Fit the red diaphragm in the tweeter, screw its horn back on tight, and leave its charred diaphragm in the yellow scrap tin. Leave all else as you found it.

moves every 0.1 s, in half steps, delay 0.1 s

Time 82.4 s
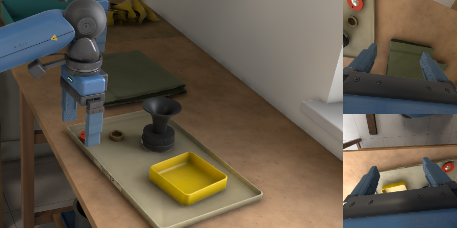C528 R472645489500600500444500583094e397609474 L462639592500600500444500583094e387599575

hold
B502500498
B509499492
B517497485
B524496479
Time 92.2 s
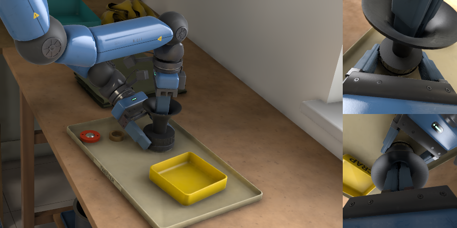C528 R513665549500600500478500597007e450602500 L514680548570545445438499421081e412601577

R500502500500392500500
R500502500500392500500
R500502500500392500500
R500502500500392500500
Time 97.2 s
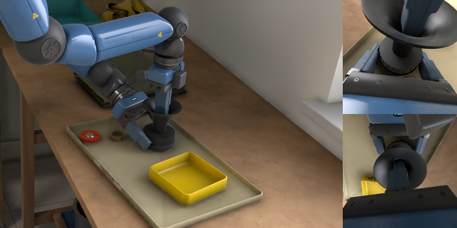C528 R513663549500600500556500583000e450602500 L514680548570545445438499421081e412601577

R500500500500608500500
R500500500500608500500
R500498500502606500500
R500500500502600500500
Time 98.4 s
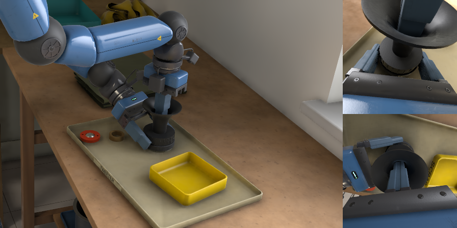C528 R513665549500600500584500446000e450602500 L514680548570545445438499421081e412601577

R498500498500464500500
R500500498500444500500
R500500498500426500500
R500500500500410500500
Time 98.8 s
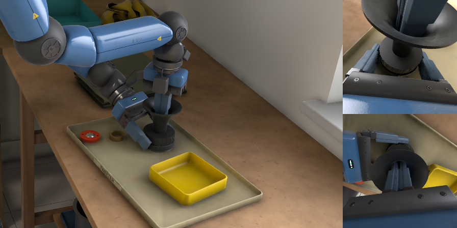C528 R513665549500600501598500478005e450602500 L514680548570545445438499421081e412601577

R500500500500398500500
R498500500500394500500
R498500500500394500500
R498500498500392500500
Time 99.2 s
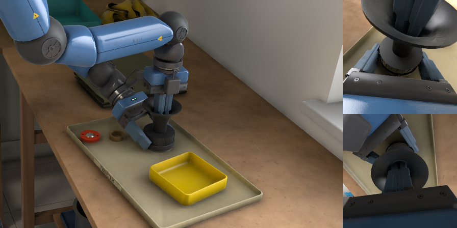C528 R513665549500600501585500552005e450602500 L514680548570545445438499421081e412601577

R498500498500392498500
R498500498500392498500
R498500498500392500500
R498500498500394500500
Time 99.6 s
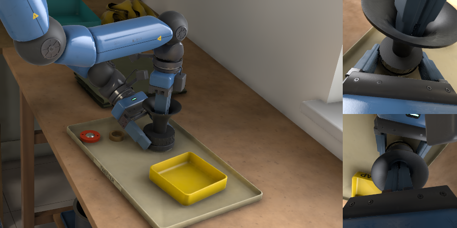C528 R513665549500600501519499598005e450602500 L514680548570545445438500421081e412601577

R498500498500394500500 L500498500500500500500
R498500498500392500500
R498500498500392500500
R498500498500392498500
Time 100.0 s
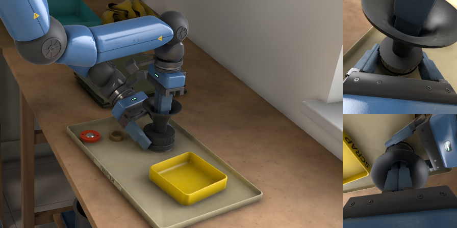C528 R513665549500600501442499581005e450602500 L514680548570545445438500421081e412601577

R498500498500394498500
R498500498500394500500
R500500498500392500500
R500500498500392500500
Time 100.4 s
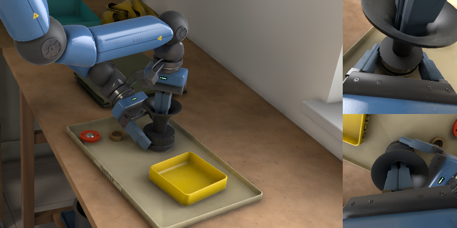C528 R513665549500600501401500513005e450602500 L514680548570545445438500421081e412601577

R500500498500392498500
R500500498500394498500
R500498498500394500500
R500498498500392500500
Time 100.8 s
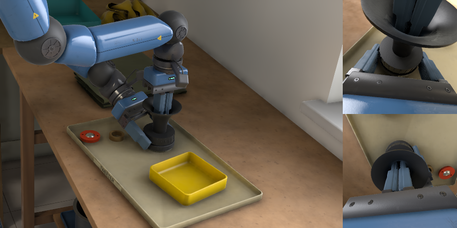C528 R513665549500600500423500436005e450602500 L514680548570545445438500421081e412601577

R500496498500392498500
R500494498500392498500
R500494498500396500500
R500492500500414500500
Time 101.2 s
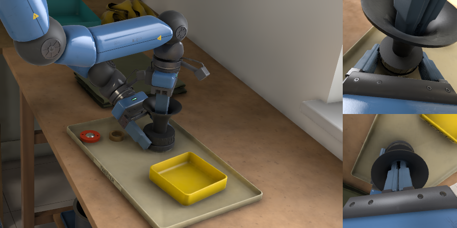C528 R513665549500600500495500400005e450602500 L514680548570545445438500421081e412601577

R498492500500436500500
R498492500500464500500
R498492500500488500500
hold
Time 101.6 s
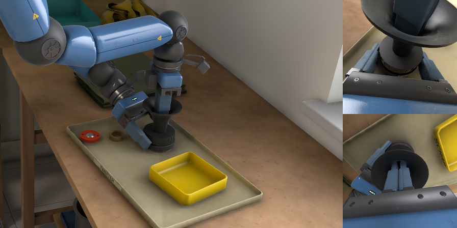C528 R513665549500600500534500406005e450602500 L514680548570545445438500421081e412602577

hold
hold
R500492500500500500495
R500490500
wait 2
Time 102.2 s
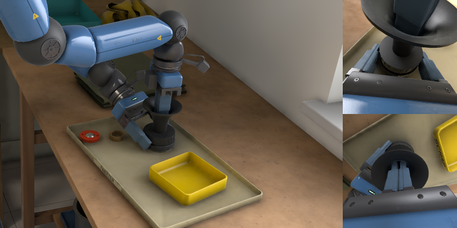C528 R513664549500600500535500406000e449602500 L514680548570545445438500421081e412602577

hold
hold
R498498500500504500500
R498494500500512500500
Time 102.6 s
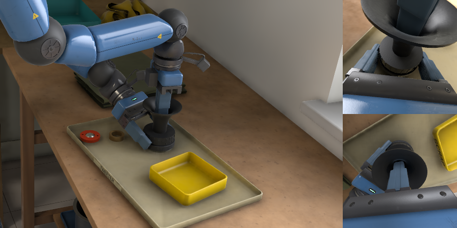C528 R513664549500600500534500406000e450602500 L514680548570545445438499421081e412601577

R498494500500520500500
R500494500500530500500
R500494500500546500500
R500496500500566500500
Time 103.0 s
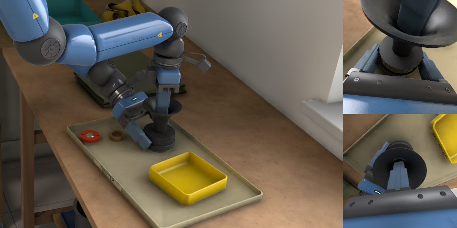C528 R513662549500600500515500401000e450602500 L514680548570545445438499421081e412601577

R498498500500584500500
R498498498500598500500
R498498498500606500500
R500498500500608500500
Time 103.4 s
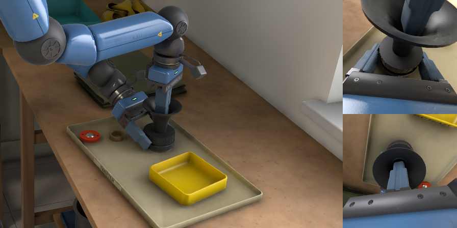C528 R513662549500600500450500413000e449602500 L514680548570545445438499421081e412601577

R500498500500608500500
R498500500500608500500
R498500500500608500500
R498500500500608500500
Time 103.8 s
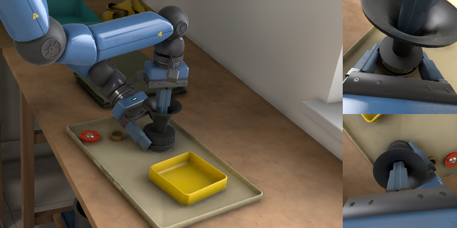C528 R513662549500600500402500478000e450602500 L514680548570545445438499421081e412601577

R500498500502608500500
R500498500502608500500
R498498498500608500500
R498498500500608500500
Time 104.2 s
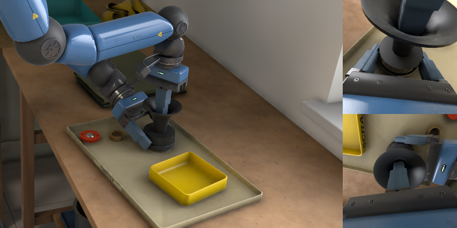C528 R513662549500600500418500557000e449602500 L514680548570545445438499421081e412601577

R500500500500608500500
R500500500500608502500
R500498500500608500500
R498498500500608500500
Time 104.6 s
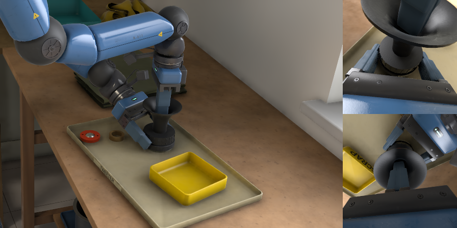C528 R513662549500600500487500599000e450602500 L514680548570545445438499421081e412601577

R498500500500608500500
R498500498500608500500
R498498500500608500500
R498498500502608500500
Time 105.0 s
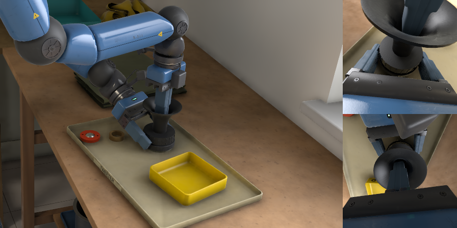C528 R513662549500600500564500577000e450602500 L514680548570545445438499421081e412601577

R500498500500608500500
R500500498500608500500
R500500500500604500500
R498500500500594500500
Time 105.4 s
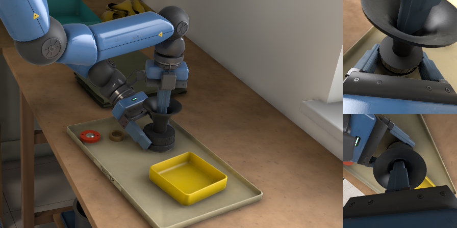C528 R513662549500600500600500505000e450602500 L514680548570545445438499421081e412601577

R498502500500578500500
R498506498500558500500
R500510498500540500500
R500510500500526498500
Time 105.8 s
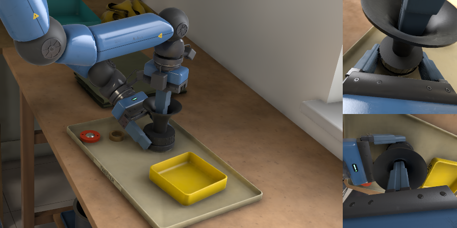C528 R513663549500600500588500453000e450602500 L514680548570545445438499421081e412601577

R500508500500514498513
R498504500500500500500
R498500500500486500500
R498500500500470500500
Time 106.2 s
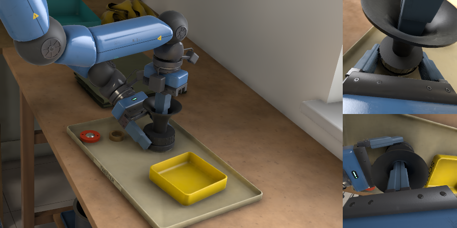C528 R513665549500600500585500447000e450602500 L514680548570545445438499421081e412601577

R498500498500454500500
R498500498500436500500
R498500500500418500500
R498498500500404500500
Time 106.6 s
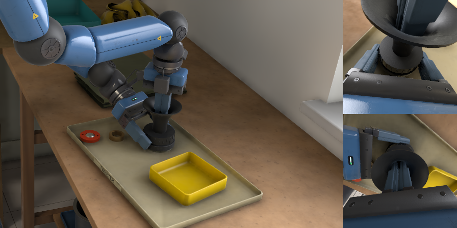C528 R513665549500600500599500486005e450602500 L514680548570545445438499421081e412601577

R498498500500394500500
R498498500500392500500
R498498500500394500500
R498498500500392500500
